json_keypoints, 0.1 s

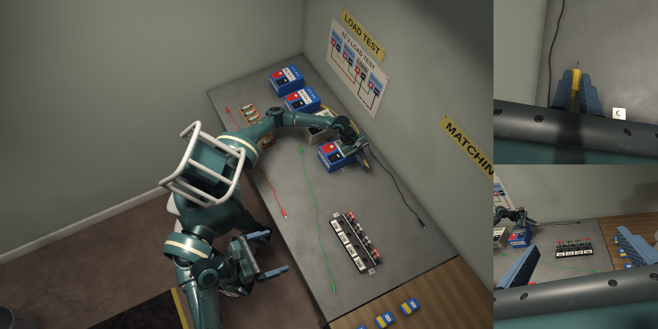R 336 -155 469, 70 64 -31, 70 -70 15, 110. L 540 443 101, 66 -23 -72, -70 -55 -46, 13. Base. Camera 445 -419 1471, -25 44 -87, 93 35 -9
{"right": {"points": [251.5, -231.4, 506.1, 290.6, -109.5, 458.7, 381.5, -200.4, 478.5]}, "left": {"points": [461.2, 470.8, 187.0, 528.5, 434.2, 93.2, 551.2, 452.1, 108.1]}, "base": [0.0, 0.0, 0.000]}

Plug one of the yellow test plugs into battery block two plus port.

{"right": {"points": [251.5, -231.5, 505.9, 290.9, -109.7, 458.5, 381.6, -200.7, 478.3]}, "left": {"points": [417.1, 492.9, 205.6, 492.0, 471.9, 113.6, 505.9, 480.6, 125.1]}, "base": [-0.2, 0.0, 0.000]}
